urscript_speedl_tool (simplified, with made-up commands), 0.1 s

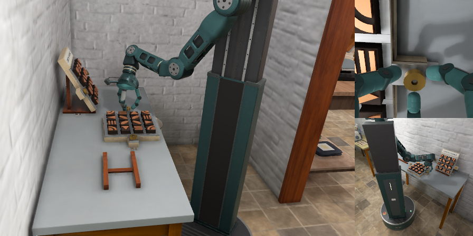R -179 586 1401, 0 100 0, 24 0 97, 37, tips 0 -27 152, 23 13 152, -23 13 153. Base. Camera 637, 4 41 91, 100 -9 0

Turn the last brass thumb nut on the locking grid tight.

speedl(in_tool([0.000, 0.000, 0.000, 0.00, 0.00, 0.00]), a=5)
rq_move(207)
set_thumb([0.000, 0.000, 0.000])
set_index([0.000, 0.000, 0.000])
set_middle([0.000, 0.000, 0.000])
set_base([0.000, 0.000, 0.00])
